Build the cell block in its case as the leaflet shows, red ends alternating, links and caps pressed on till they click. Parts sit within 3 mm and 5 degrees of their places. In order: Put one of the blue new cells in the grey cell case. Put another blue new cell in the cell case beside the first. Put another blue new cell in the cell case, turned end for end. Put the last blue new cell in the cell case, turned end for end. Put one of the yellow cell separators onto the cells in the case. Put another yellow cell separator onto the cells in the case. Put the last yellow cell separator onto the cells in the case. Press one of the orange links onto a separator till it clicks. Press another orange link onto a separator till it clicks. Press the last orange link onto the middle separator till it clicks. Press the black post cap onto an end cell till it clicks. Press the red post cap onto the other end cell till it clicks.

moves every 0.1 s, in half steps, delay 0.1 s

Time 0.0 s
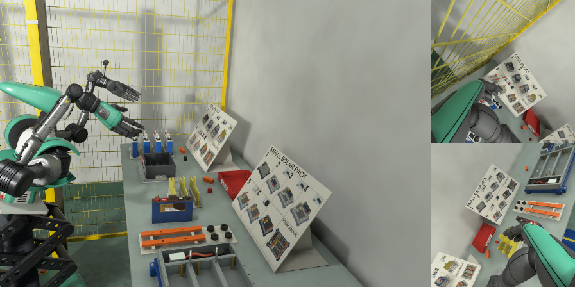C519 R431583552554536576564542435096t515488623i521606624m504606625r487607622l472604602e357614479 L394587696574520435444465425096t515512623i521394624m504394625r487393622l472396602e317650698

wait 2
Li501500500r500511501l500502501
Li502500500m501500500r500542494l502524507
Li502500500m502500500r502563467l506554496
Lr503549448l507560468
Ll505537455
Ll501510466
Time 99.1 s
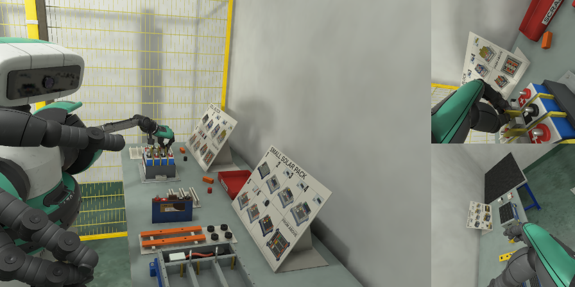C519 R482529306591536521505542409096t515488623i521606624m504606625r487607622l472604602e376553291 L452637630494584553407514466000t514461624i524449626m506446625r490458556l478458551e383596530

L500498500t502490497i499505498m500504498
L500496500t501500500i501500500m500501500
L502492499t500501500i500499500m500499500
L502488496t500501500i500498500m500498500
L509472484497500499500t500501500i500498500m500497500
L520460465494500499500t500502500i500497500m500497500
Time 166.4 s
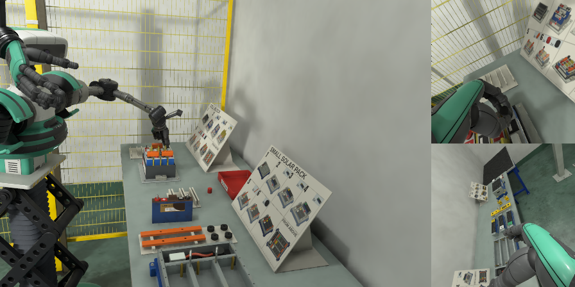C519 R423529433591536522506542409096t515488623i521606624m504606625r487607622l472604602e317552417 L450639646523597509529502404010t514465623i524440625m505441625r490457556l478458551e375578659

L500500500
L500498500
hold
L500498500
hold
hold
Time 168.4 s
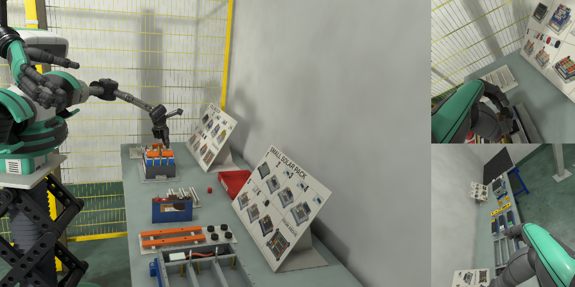C519 R424529433591536522506542409096t515488623i521606624m504606625r487607622l472604602e317552417 L450638646522597508529501404026t515474624i524433625m505433625r490459560l478460554e375578659

R497478499e507488493 L500478500r500500502l500500502e493500500
R497460499e510472490 L500460500r500500502e489498498
R497448499e512462489 L498450501r500500502e488492496
R498454501e515462490 L498454501r500500502l500500502e491494494
R501458502e512464489 L500460500t500500501r500500502e493494493
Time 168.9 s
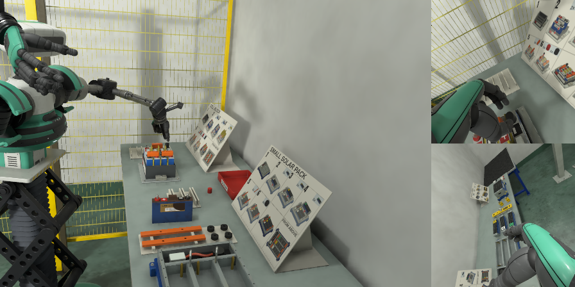C519 R423521433591536522506542409096t515488623i521606624m504606625r487607622l472604602e319547415 L450629646522597508529501404027t515474624i524433625m506432625r490459564l478460557e373577659

R504470499e504466492 L500472500e492496491
R504486499e503482493 L500488500r500501501l501500501e493512490
R503498501 Ll501501501e496518493
hold
hold
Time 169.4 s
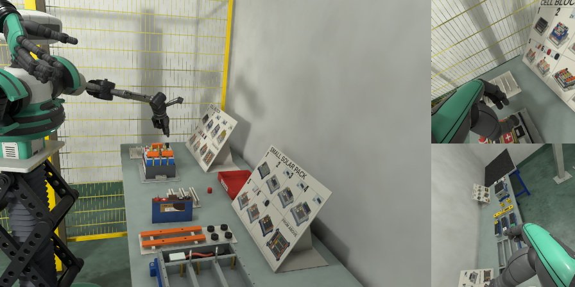C519 R424516433591536522506542409096t515488623i521606624m504606625r487607622l472604602e321541413 L450625646522597507529501404027t515474625i524433625m506432625r490460566l479461559e372578657

hold
L510474490501504497500t500501500i500498500m500498500
L524456474501508494500t500507500i500493500m500493500
L550462445503516491500t500508500i500491500m500492500
L570484419504524488500i500494500
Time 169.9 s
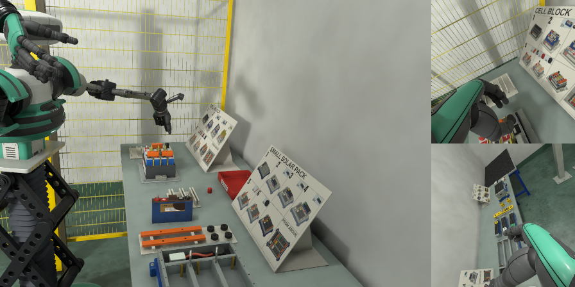C519 R423516433591536522506541409096t515488623i521606624m504606625r487607622l472604602e321541413 L454619642525597507525501403035t515478625i524428625m506428625r490460566l479461559e374579656

L583498405504528485500
L584506407503530483500
L584514407500530483500e551520454
L581522409498528482500e547518451
L579530410498528482500e543520449
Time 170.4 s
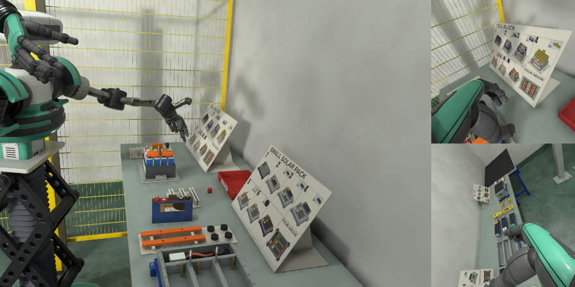C519 R424516433591536522506542409096t515488623i521606624m504606625r487607622l472604602e321541413 L476620618538592501500501400043t515482625i524424625m506424625r490460566l479461559e389586644

L580538412498528482500e536522446
L578550416499526484500e533524446
L576558420497526485500e528524445
L569576427495524486500e522528444
L558588436495520486500e515528444
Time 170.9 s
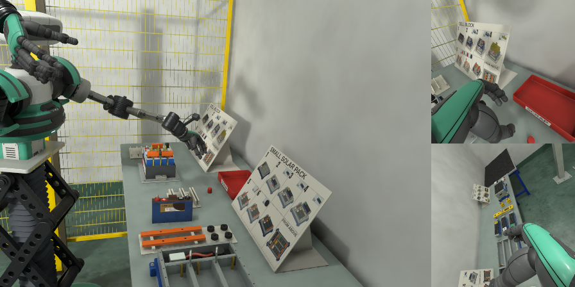C519 R424516433591536522506542409096t515488623i521606624m504606625r487607622l472604602e321541413 L497632595549586489476501403043t515482625i524424625m506424625r490460566l479461559e399592629

L542600452498516489500e510530447
L529602468497510492500e505530453
L514588485497506495500e500526464
L504564495e497518478
L498534501
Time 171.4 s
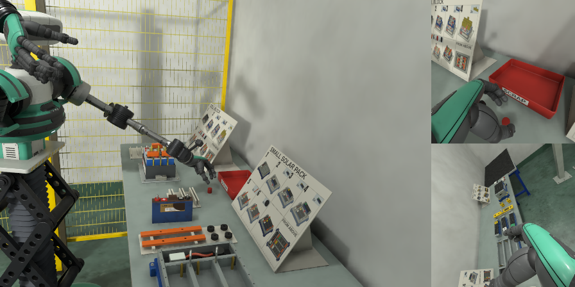C519 R424516433591536522506542409096t515488623i521606624m504606625r487607622l472604602e321541413 L506656585553583481466501406043t515482625i524424625m506424625r490460566l479461559e402599615

hold
hold
hold
L501514502t500494500i500503500m500503500
L501526502501498502500t500489500i500509500m500509500
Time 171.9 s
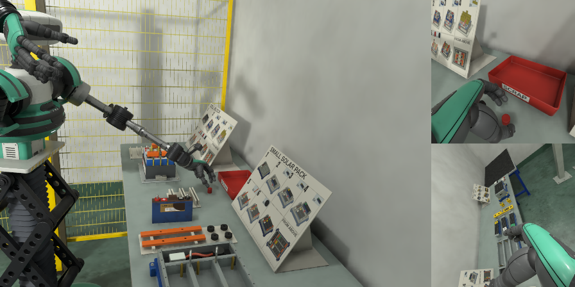C519 R424516433591536522506542409096t515488623i521606624m504606625r487607622l472604602e321541413 L506659585553582481466501406043t515482625i524424625m506424625r490460566l479461559e401600614

L498532501t500486500i500512500m500512500
L498530501t500488500i500513500m500512500
L498524501t500497499i499502499m500502499
L499516498t501491497i499505498m500504498r500500498l500500499
Lt501486495i499506498m500506498r500500497l501500497
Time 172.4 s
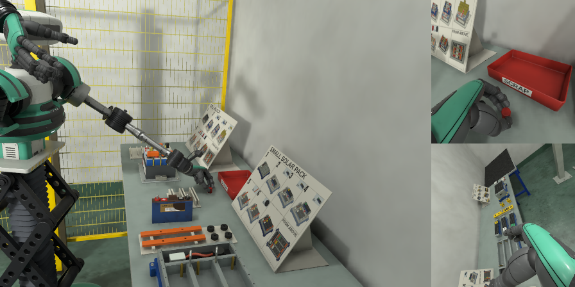C519 R424516433591536522506542409096t515488623i521606624m504606625r487607622l472604602e321541413 L506666585553583482466501406017t515468625i524437625m506437625r490460566l479461559e401602611

Lt501485495i499508498m500507498
Lt500491498i499506499m500504499r500500497l501499497
Lr500500497
Lm500504498r500500497l500500498
Lt501488496i499506498m500505498r500500497l500500498
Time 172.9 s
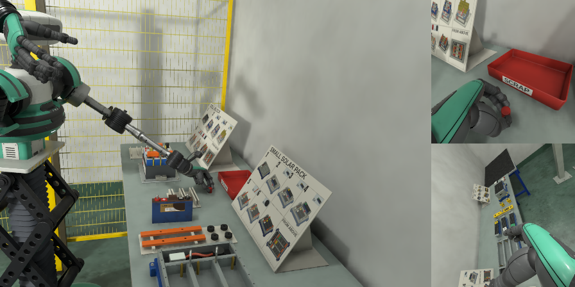C519 R423516433591536522506542409096t515488623i521606624m504606625r487607622l472604602e321541413 L506666585553583482467501406013t515466624i524438625m506438625r491460561l479460555e401602610

Lt501487496i499507498l500500498
Lt501486495m500506498r500499498l500499498
L500496500r499499498l500499498
L500466500
L497430502t501490497m500505498r499499499l500499499
L483400511500496500500t501492497i499506498e497474555
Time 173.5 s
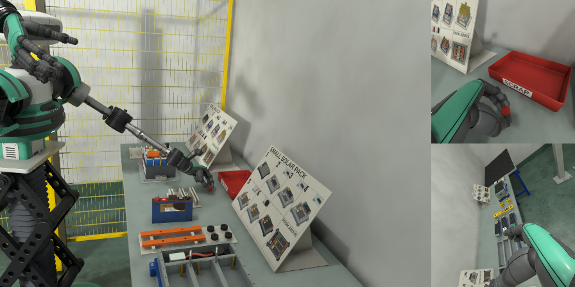C519 R424516433591536522506542409096t515488623i521606624m504606625r487607622l472604602e321541413 L506662585553583482467501406012t515465624i524437625m506438625r490459557l479459552e401602611

L464386525500492500500t501490497i499507498r500498499l500499499e490470567
L442390539501486502500t501488496m499506497e477472573
L425404550499484503500t501486496e467478573
L411424558501480504500i498507498m499506498e460480573
L404438562501478504500m500506498e455480569
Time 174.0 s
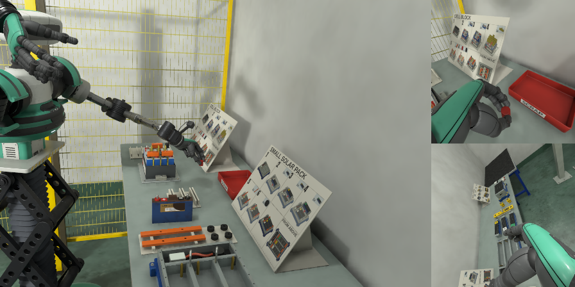C519 R424516433591536522506542409096t515488623i521606624m504606625r487607622l472604602e321541413 L492636594554583488477501403012t515465624i524438625m506439624r490457556l478458551e396595629

L401450567501476504500e449478568
L397458570501476504500e444476564
L393466570501476504500e439472563
L391472571501474504500e435466561
L392480573501474504500
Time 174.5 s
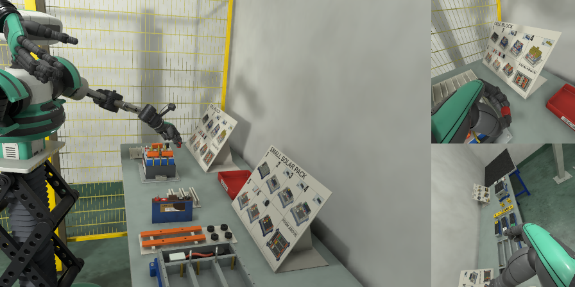C519 R424516433591536522506542409096t515488623i521606624m504606625r487607622l472604602e321541413 L465624613553585500498501400012t515465624i524438625m506439624r490457556l478458551e382589647

L392486573501474504500
L391492574501474504500
L391498571501474504500
L398510567499476506500
L411524561499478506500
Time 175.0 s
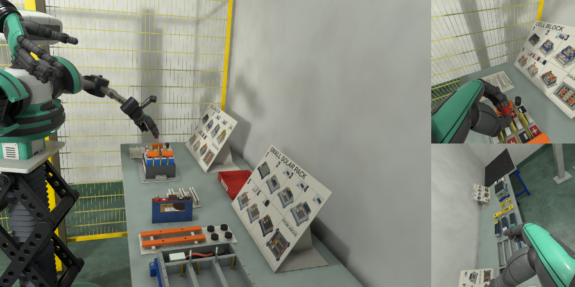C519 R424516433591536522506542409096t515488623i521606624m504606625r487607622l472604602e321541413 L436622632549586511521501402012t515465624i524438625m506439624r490457556l478458551e362575661

L444538538499486503500
L478546515
L499534503t501490497i499507498m500505498
Lt501492498i499506498m500504498
hold
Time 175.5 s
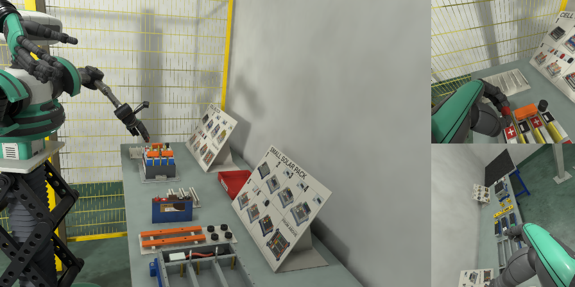C519 R424516433591536522506542409096t515488623i521606624m504606625r487607622l472604602e321541413 L426631639547587515529501404013t515466624i524438625m506439624r490457556l478458551e355566664

hold
Li499505499
hold
L500502500
L500506500
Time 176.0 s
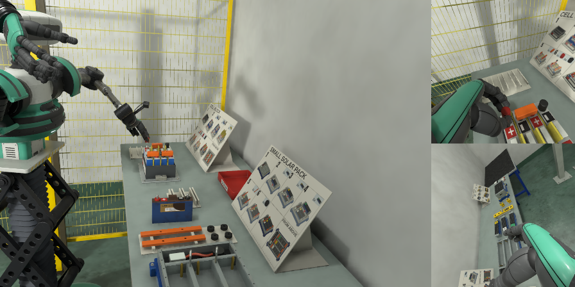C519 R423516433591536522506542409096t515488623i521606624m504606625r487607622l472604602e321541413 L426631639546587515529501404013t515466624i524438625m506439624r490457556l478458551e355566664

L497510499
L497510499
L500508500
L500508500
L500510500
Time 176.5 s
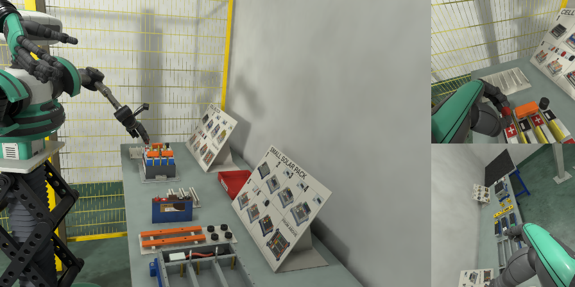C519 R423516433591536522506542409096t515488623i521606624m504606625r487607622l472604602e321541413 L426633639546587515529501404013t515466624i523438625m506439624r490457556l478458551e355567663

L500510500
L500510500
L500510500
L500508500
L500508500
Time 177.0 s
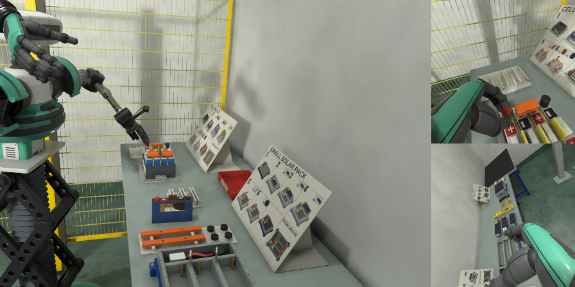C519 R424516433591536522506542409096t515488623i521606624m504606625r487607622l472604602e321541413 L426636639546587515529501404013t515466624i523438625m506439624r490457556l478458551e355568663

L500510500
L500510500
L500506500
hold
hold
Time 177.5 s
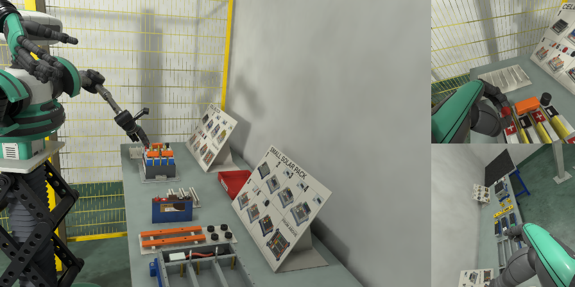C519 R424516433591536522506542409096t515488623i521606624m504606625r487607622l472604602e321541413 L426638639546587515529501404013t515466624i523438625m506439624r490457556l478458551e356570663

L500504500t500489496i499506498m500505498
L500506500t501483494i499509497m500507497
L500508500t501482494m500508497
L500512500498500501500t501480493i499510496m500509496
L500514500t501478491i498511496m499510495
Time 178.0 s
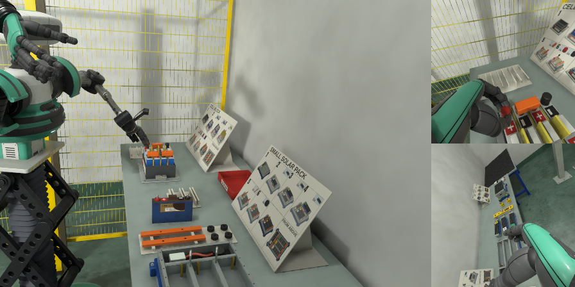C519 R423516433591536522506542409096t515488623i521606624m504606625r487607622l472604602e321541413 L426639639547587515529501404011t515465624i524439625m506439624r490457556l478458551e356570663

L500516500t502476490i497513496m499512495
L500516500i497512496
L500518500
Li498513495
L498516501
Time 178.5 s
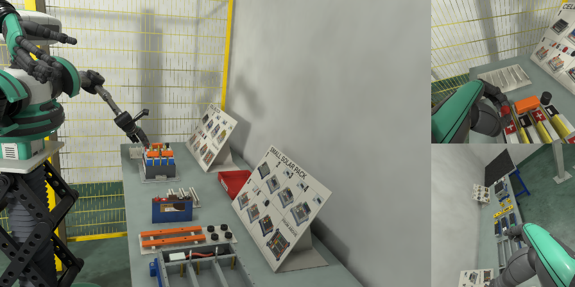C519 R423516432591536522506542409096t515488623i521606624m504606625r487607622l472604602e321541413 L426639639547587515529501404011t515464623i524439625m506439624r490457556l478458551e356571663

L498508501
L498500501
L498498501
L498496501
hold
L500496500
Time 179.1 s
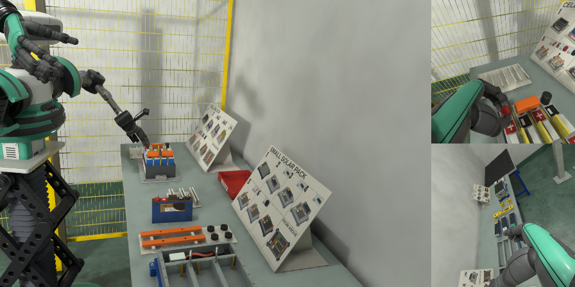C519 R424516433591536522506542409096t515488623i521606624m504606625r487607622l472604602e321541413 L426639639546588515529501404011t515465624i525439625m506439625r490457556l478458551e356570663

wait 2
L498498501t501488496i499506498m500507497
Lt501500500i501500500m501500500
Lt500501500i500499500m500499500
L500494500t500501500i500498500m500498500
L500474500t500501499i499498500m499497500
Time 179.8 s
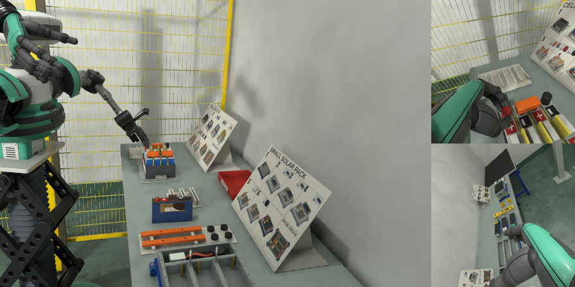C519 R424516433591536522506542409096t515488623i521606624m504606625r487607622l472604602e321541413 L426639639546588515529501404015t515468624i525438625m506438625r490457556l478458551e356570663

L500448500t500501499i500497500m500497500
L499422498t500509500i500492500m500491500r500500503l500501503
L499404498t500515500i500487500m501487500r500501504
L502396499t500513501i499490500r500503504l501502506
L503398501r500502505l500501503
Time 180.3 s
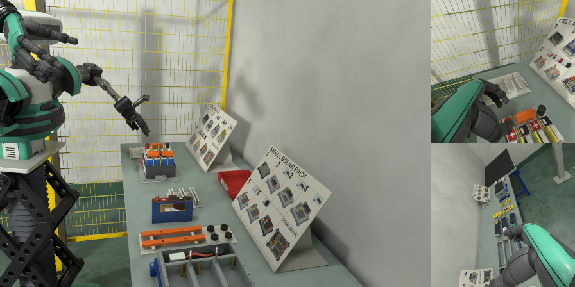C519 R424516433591536522506542409096t515488623i521606624m504606625r487607622l472604602e321541413 L426621639546587515529501404038t515479624i525426625m506426625r490458559l478459554e354562664

L500414500r500501505l500500503
L498436501m500500501r500499503l500500502
L498464501r500500502
Lr500500502
Ll501500501
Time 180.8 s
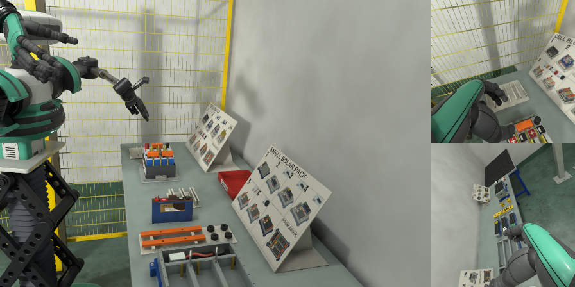C519 R424516433591536522506542409096t515488623i521606624m504606625r487607622l472604602e321541413 L426603639546588514529501404045t515483625i524423625m506423626r490460565l478460558e350554664

hold
hold
Ll500501501
hold
hold
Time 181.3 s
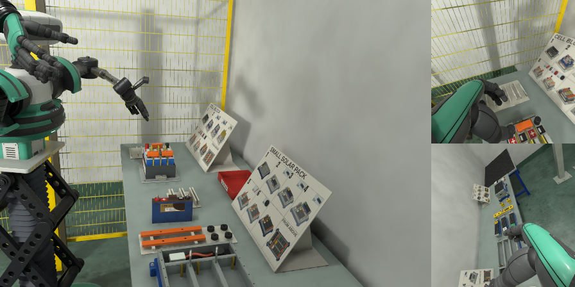C519 R424516433591536522506542409096t515488623i521606624m504606625r487607622l472604602e321541413 L426604639546588514529501404045t515483625i524423625m506423626r490460566l479461559e350554664

hold
hold
